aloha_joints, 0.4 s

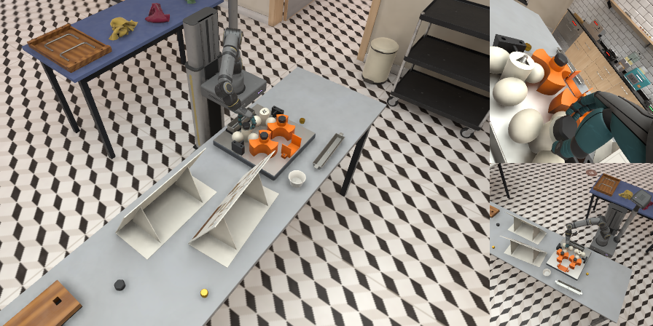R joints 43 21 -15 91 46 65 -93, 401 -304 135, 0 -1 -100, 95 30 0, 44, tips 12 11 105, 20 67 105, 5 67 105. Torso joints 471. Base. Camera 1198 -1328 1334, -41 52 -75, 78 62 1
[0.752, 0.365, -0.254, 1.590, 0.798, 1.130, -1.623, 0.55, 0.012, 0.011, 0.105, 0.020, 0.067, 0.105, 0.005, 0.067, 0.105, 0.471, 0.000, 0.000, 0.000]

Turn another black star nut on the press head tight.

[0.850, 0.719, -0.136, 1.044, 0.648, 1.720, -2.111, 0.41, 0.012, 0.019, 0.105, 0.020, 0.059, 0.105, 0.005, 0.060, 0.105, 0.471, 0.000, 0.000, 0.000]
